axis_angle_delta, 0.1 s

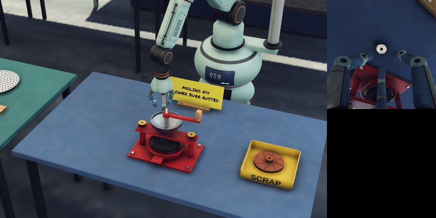R 443 -158 873, -1 0 -100, 0 100 0, 42, tips 0 -29 146, 25 14 147, -25 15 146. Base. Camera 2041 475 2047, -77 -30 -57, -36 93 0

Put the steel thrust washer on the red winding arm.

position: -0.1 0.0 -0.6; rotation: -0.21 0.10 -0.97 0.1; gripper: 4.2; thumb: 0.0 0.0 0.0; index: 0.0 0.0 0.0; middle: 0.0 0.0 0.0
base: 0.0 0.0 0.0
